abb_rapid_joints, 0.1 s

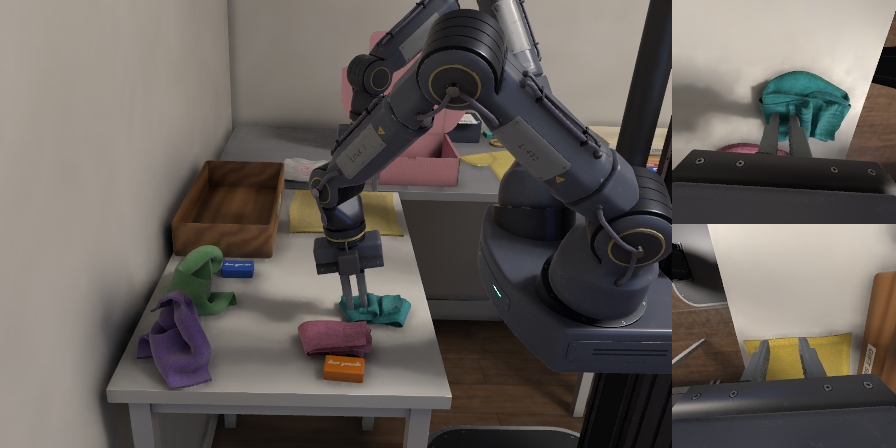R joints 11 21 18 115 -34 53 -61, 400 -211 910, 0 0 -100, 100 -1 0, 36. L joints -9 52 12 99 -32 52 -47, 420 60 800, -18 0 -98, -98 3 18, 12. Torso joints 481. Base. Camera 489 971 1371, -3 -91 -42, -100 2 3
T_ROB_R: MoveAbsJ [10.7,20.7,18.1,114.7,-33.8,52.8,-60.6], vmax, fine, tool0;
T_ROB_R: g_MoveTo 36.0;
T_ROB_L: MoveAbsJ [-9.3,52.0,11.6,98.9,-31.9,51.6,-47.0], vmax, fine, tool0;
T_ROB_L: g_MoveTo 11.8;
Set_torso [481.3];
Set_base [0.0,0.0,0.0];

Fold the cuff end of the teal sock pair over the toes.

T_ROB_L: MoveAbsJ [-9.2,52.2,11.7,98.7,-31.8,51.7,-47.1], vmax, fine, tool0;
T_ROB_L: g_MoveTo 20.8;
Set_base [-0.2,-0.2,0.0];
